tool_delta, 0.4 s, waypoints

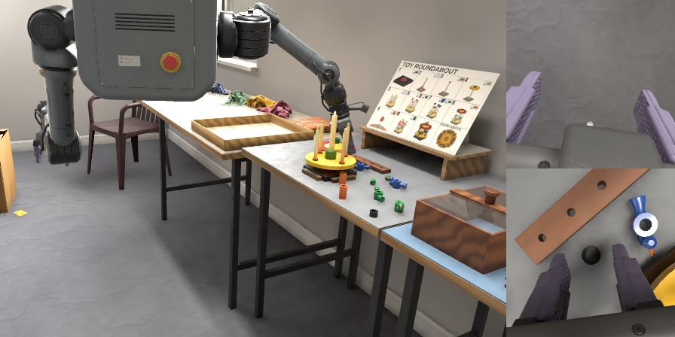R 369 442 1554, 36 93 -1, -3 0 -100, 43. L -734 546 1609, -13 97 20, 99 11 7, 94. Base. Camera 1300, 1 32 95, 100 -4 0

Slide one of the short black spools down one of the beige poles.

R484499539500500500500 L500500500 B500500500
